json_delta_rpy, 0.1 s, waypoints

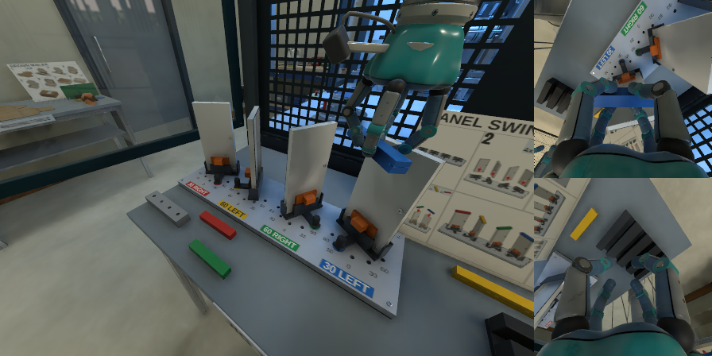R 345 -329 217, 0 0 -100, -98 21 0, 36, tips 0 -24 123, 25 0 123, 0 25 123, -25 0 123. L 425 -2 265, -2 5 -100, 26 96 5, 26, tips 0 19 121, 19 0 122, 0 -21 122, -22 0 122. Base. Head 25 37. Camera 155 37 375, 73 34 -60, 42 -91 0

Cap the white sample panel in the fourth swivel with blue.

{"right": {"position": {"x": -0.1, "y": 0.1, "z": 0.0}, "rotation": {"roll": -0.2, "pitch": -0.1, "yaw": -0.1}, "thumb": {"thumb_x": 0.0, "thumb_y": 0.4, "thumb_z": -0.6}, "index": {"index_x": 0.5, "index_y": 0.0, "index_z": 0.7}, "ring": {"ring_x": -0.6, "ring_y": 0.0, "ring_z": -0.1}}, "left": {"position": {"x": 31.8, "y": -30.4, "z": 26.6}, "rotation": {"roll": -2.9, "pitch": -2.1, "yaw": 10.1}, "grip": 0.10, "thumb": {"thumb_x": 0.0, "thumb_y": -26.0, "thumb_z": -17.1}, "index": {"index_x": -38.0, "index_y": -1.0, "index_z": -30.0}, "middle": {"middle_x": 0.0, "middle_y": 39.5, "middle_z": -31.6}, "ring": {"ring_x": 39.0, "ring_y": -1.0, "ring_z": -30.0}}, "base": {"forward": -0.8, "left": 0.0, "turn_left": 0.0}, "head": {"pan": 0.2, "tilt": 0.0}}
